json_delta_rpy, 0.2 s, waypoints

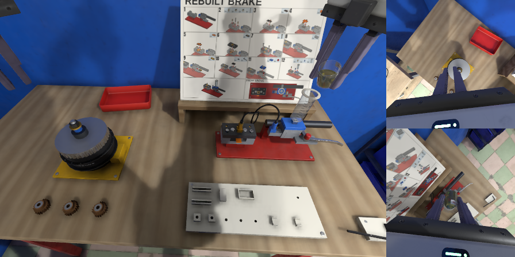R 522 -312 246, 1 -2 -100, -84 -54 0, 41. L 453 343 286, 18 19 -97, 71 -70 -1, 17. Base. Head 0 48. Camera 149 0 481, 67 0 -74, 0 -100 0

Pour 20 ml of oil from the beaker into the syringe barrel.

{"right": {"position": {"x": 0.1, "y": -0.4, "z": -4.6}, "rotation": {"roll": -3.0, "pitch": -1.8, "yaw": 0.0}, "grip": 0.29}, "left": {"position": {"x": -0.3, "y": 0.2, "z": 0.0}}, "base": {"forward": 0.0, "left": -0.1, "turn_left": 0.0}, "head": {"pan": -0.1, "tilt": 0.0}}
